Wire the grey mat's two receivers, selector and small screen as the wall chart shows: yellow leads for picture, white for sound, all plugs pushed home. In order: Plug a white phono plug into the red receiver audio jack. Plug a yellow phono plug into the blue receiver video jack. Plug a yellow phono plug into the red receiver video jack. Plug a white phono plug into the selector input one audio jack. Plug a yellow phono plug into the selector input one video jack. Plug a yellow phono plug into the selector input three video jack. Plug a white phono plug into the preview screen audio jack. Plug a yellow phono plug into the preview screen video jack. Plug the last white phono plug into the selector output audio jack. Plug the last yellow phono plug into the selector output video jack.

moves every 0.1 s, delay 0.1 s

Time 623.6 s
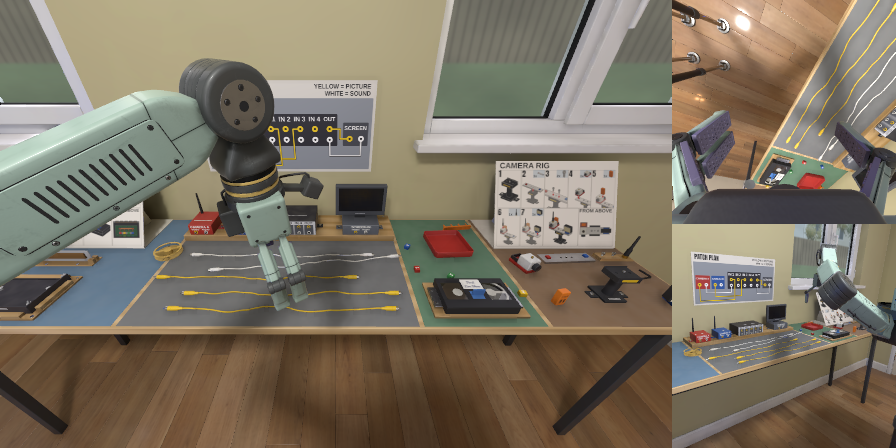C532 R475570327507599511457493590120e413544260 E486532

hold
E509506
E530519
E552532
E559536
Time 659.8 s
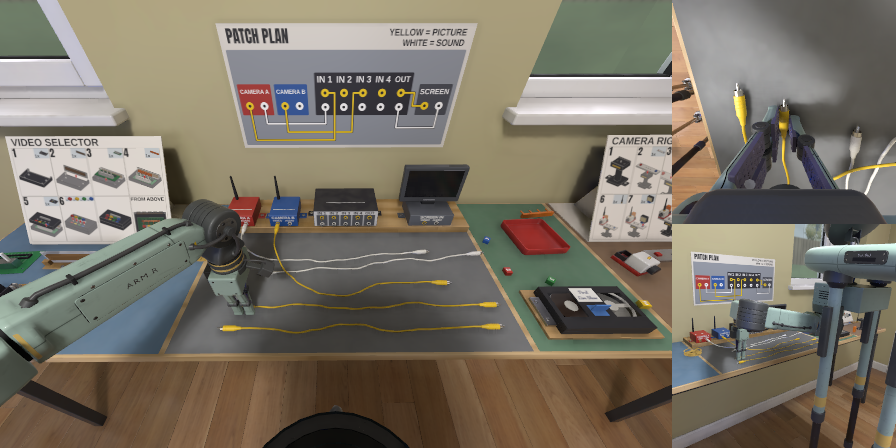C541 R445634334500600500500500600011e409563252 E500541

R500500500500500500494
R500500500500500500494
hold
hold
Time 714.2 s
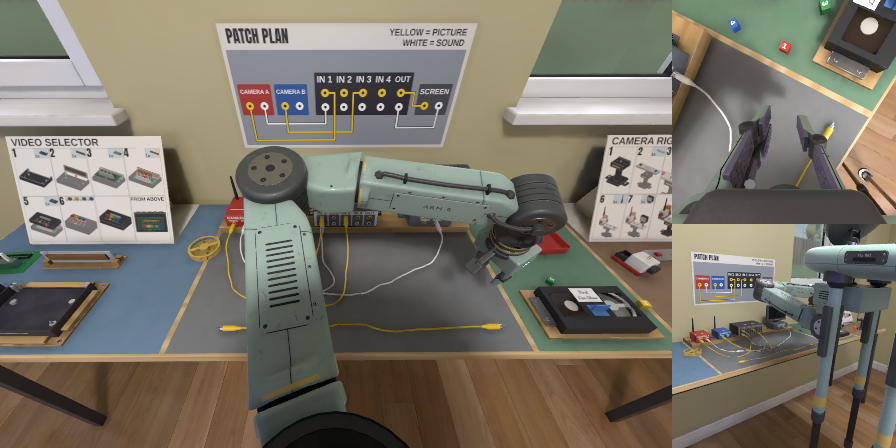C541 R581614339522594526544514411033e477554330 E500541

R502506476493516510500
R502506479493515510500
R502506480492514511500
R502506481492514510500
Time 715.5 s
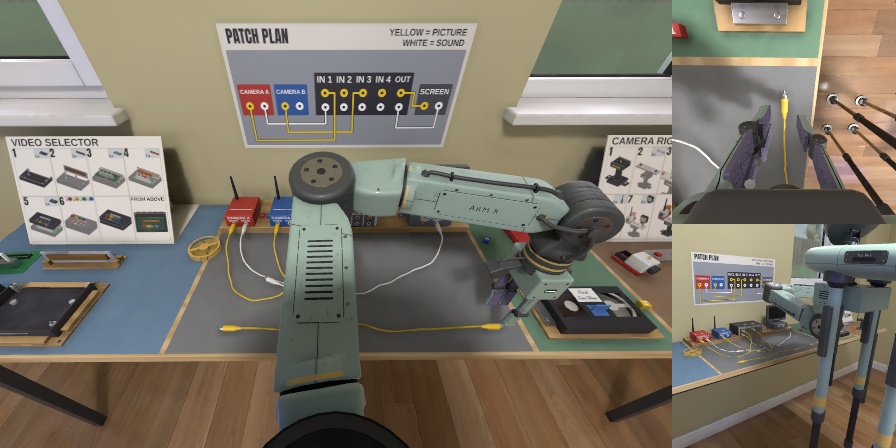C541 R582619322500600500500500400033e493557334 E500541

R499515499499500500487
R498526499
R498532499e499513503
R499528500
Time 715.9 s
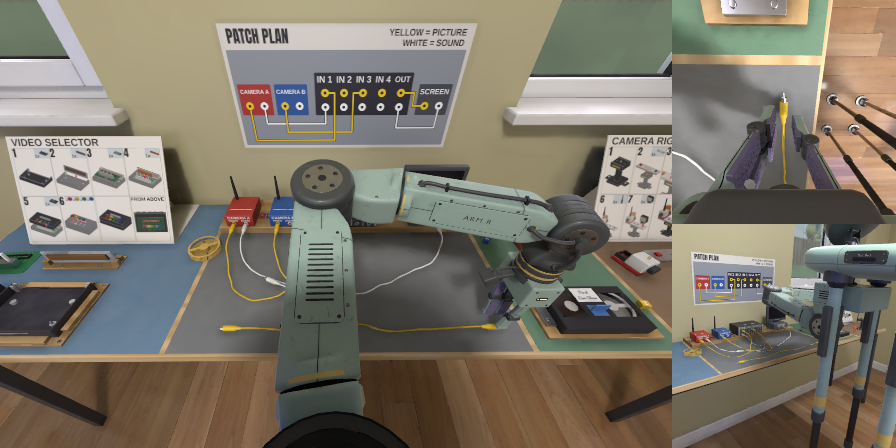C541 R582627321500600499500499400020e493561335 E500541

R500519500
R500510500
hold
hold
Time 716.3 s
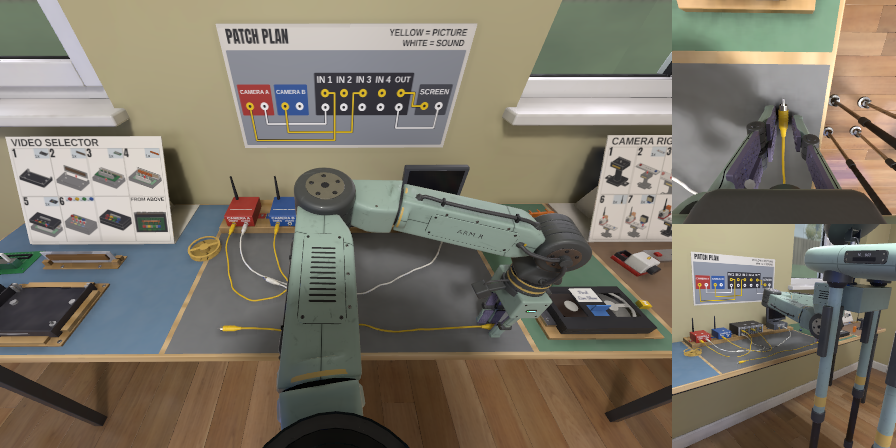C541 R582634321500600499500499400020e493565335 E500541

R500499500500500500480
hold
R500500500
hold
hold
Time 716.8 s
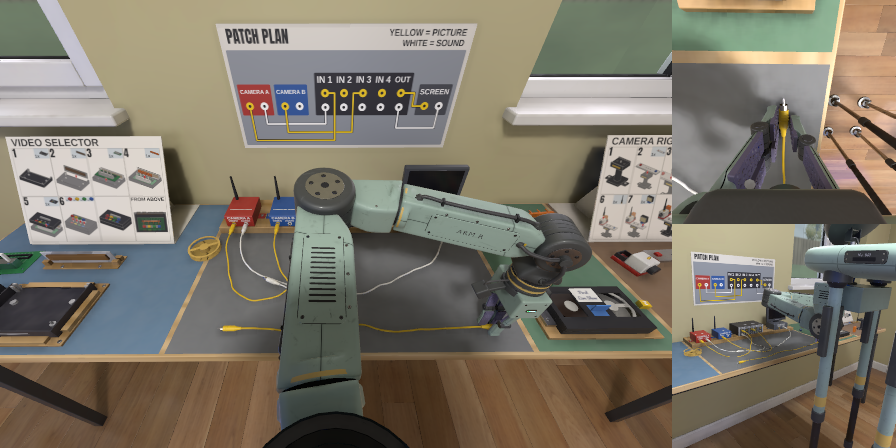C541 R582634321500600499500499400012e493565335 E500541

hold
hold
hold
hold
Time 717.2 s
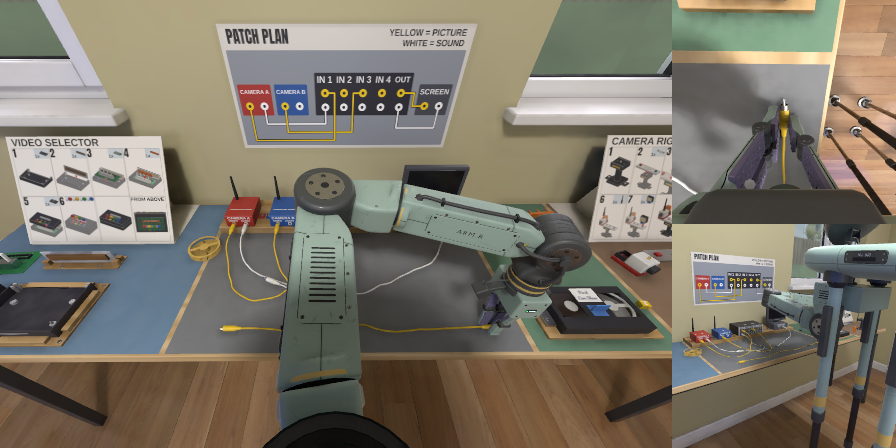C541 R582634321500600499500499400011e493565335 E500541

hold
R500493500
R500485501501499499500
R499478506504495496500
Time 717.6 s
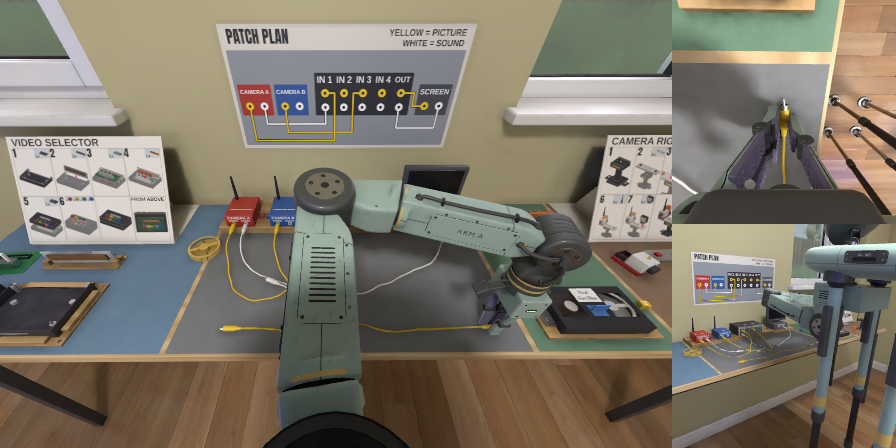C541 R582634321500600499500499400011e493564335 E500541

R497477511507491493500e481484495
R496479516509488491500e477484494
R496483518509486490500e477488494
R496486519507485490500e477491494
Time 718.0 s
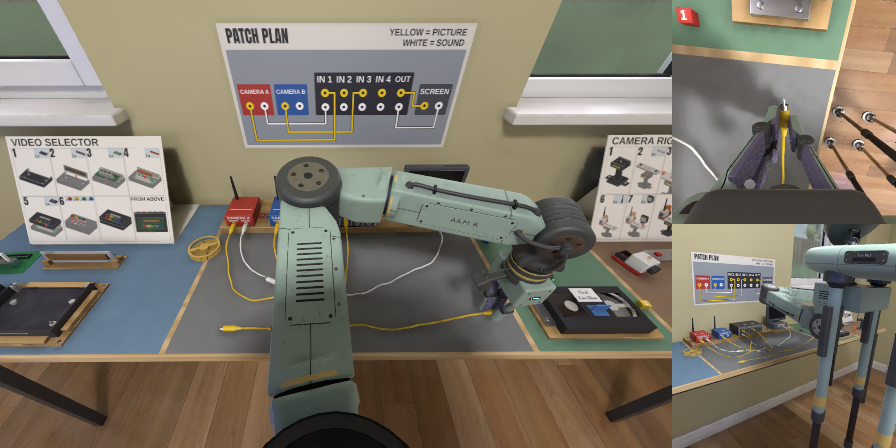C541 R581624325508599509512508401011e486559334 E500541

R495487521507485490500
R494487523506484490500
R494489524505484490500
R493491526504484490500
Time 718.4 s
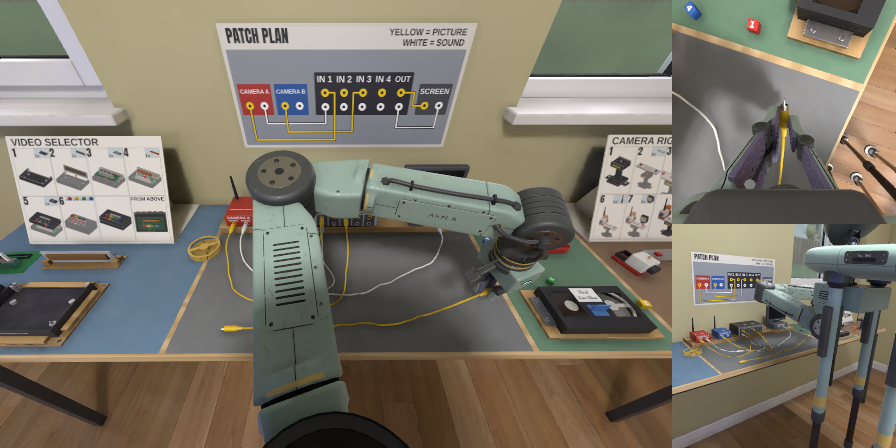C541 R579618334519596521535514407011e477556331 E500541

R493491528503483490500e482498494
R492492530502482491500e485499495
R492495531501482492500e489503497
R491498533499482493500e491505498
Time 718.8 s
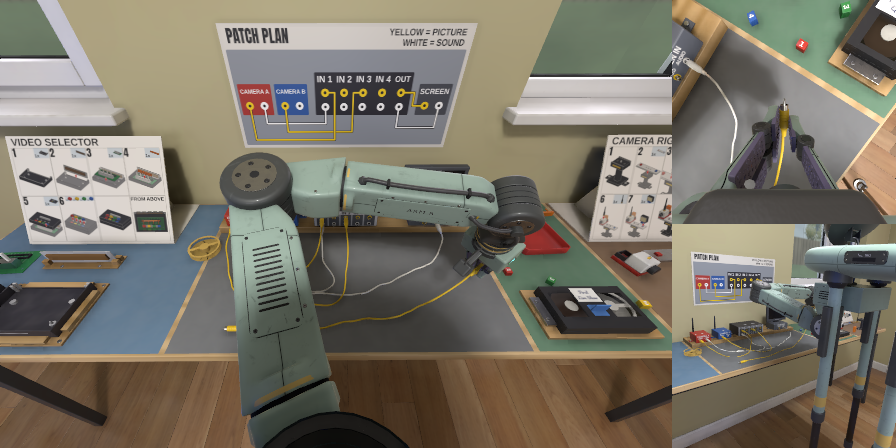C541 R576615345525592531558511419011e470556329 E500541

R490499534498482494500
R490500533497482495500
R491502532495482497500
R491504531493482498500
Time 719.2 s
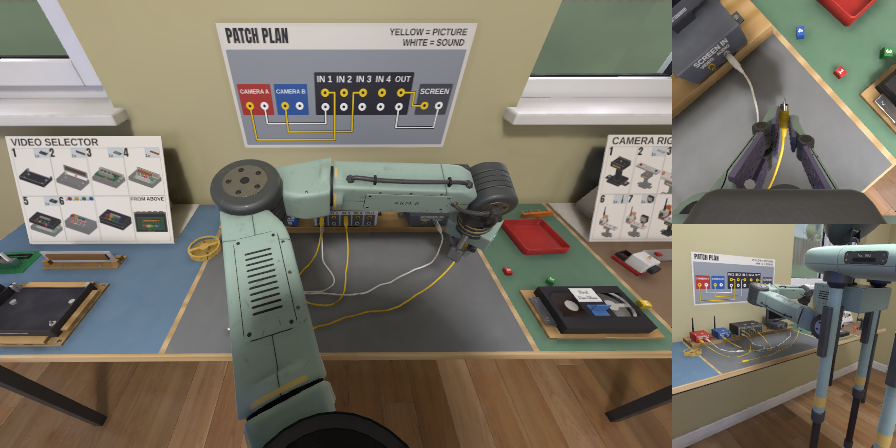C541 R572614359525590535578503437011e467558329 E500541

R492505528492482498500e506503503
R492505525491483499500
R493505523490484500500
R494507521489484502500
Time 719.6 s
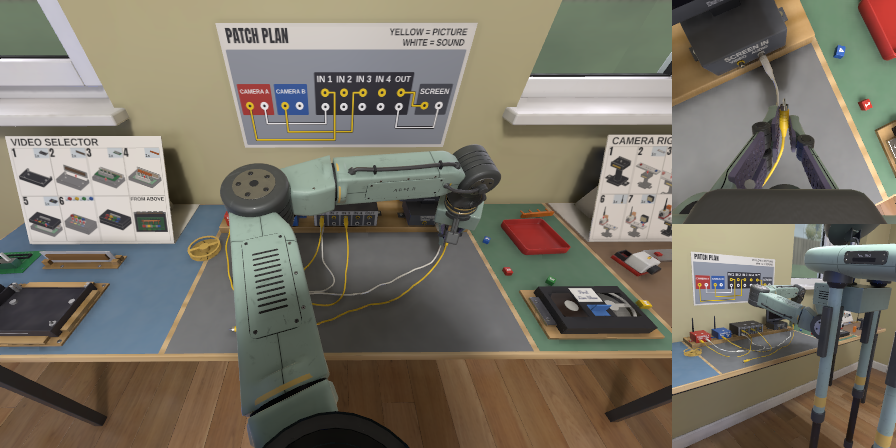C541 R568616371519594530591495459011e470560330 E500541

R494508520489484503500
R495508518488485504500
R495508516488486504500
R495510515489487505500
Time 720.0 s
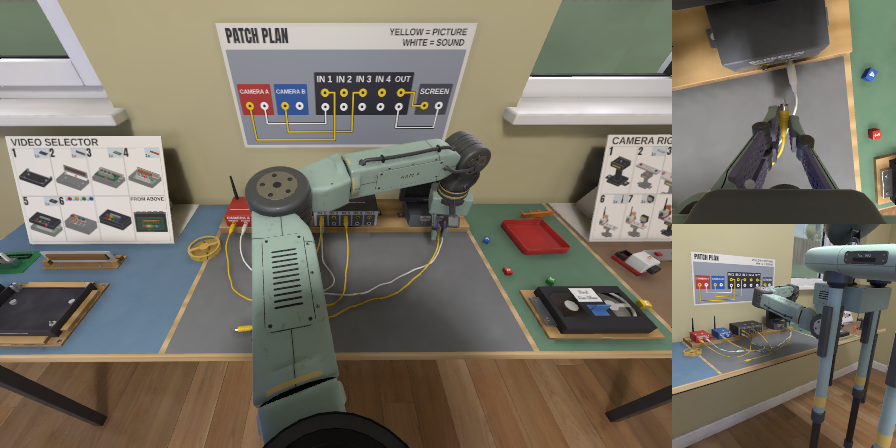C541 R566619380510598516598493482011e477563333 E500541

R496513515489488506500
R498514513492491504500e522505504
R499513511497495502500
R499508506500499501500
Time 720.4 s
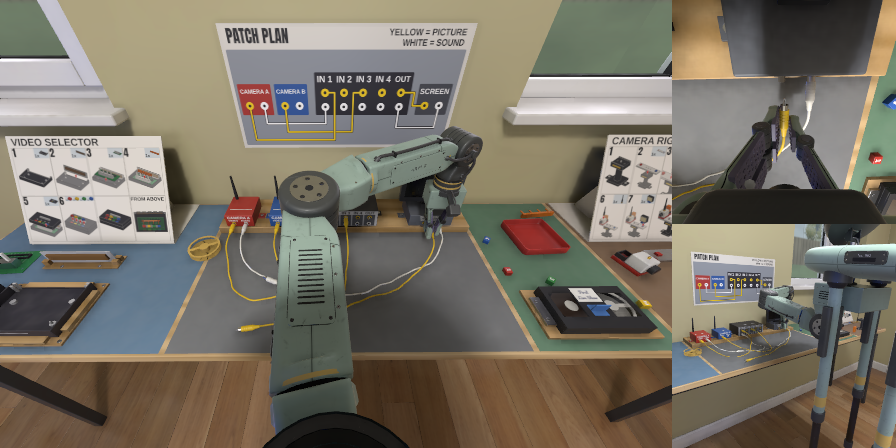C541 R564624385501600501600499499011e488566335 E500541

hold
R500500500500500500500
hold
hold
